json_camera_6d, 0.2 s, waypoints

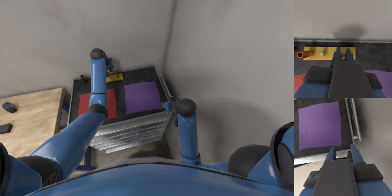R 125 36 678, -14 -1 99, 97 -20 13, 49. L -275 -226 844, -4 2 100, 100 -8 4, 19. Base. Camera 1657, 0 -54 -84
{"right": {"position": [0.125, 0.036, 0.678], "rotation": [-0.195, -0.980, -0.039, 0.971, -0.199, 0.134], "gripper": 0.049}, "left": {"position": [-0.275, -0.226, 0.844], "rotation": [-0.077, -0.997, 0.020, 0.996, -0.077, 0.040], "gripper": 0.019}, "base": [0.000, 0.000, 0.000]}

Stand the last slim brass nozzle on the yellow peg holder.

{"right": {"position": [0.126, 0.036, 0.678], "rotation": [-0.195, -0.980, -0.039, 0.971, -0.198, 0.134], "gripper": 0.049}, "left": {"position": [-0.292, -0.215, 0.858], "rotation": [-0.100, -0.995, 0.019, 0.994, -0.099, 0.054], "gripper": 0.000}, "base": [0.000, 0.000, 0.000]}
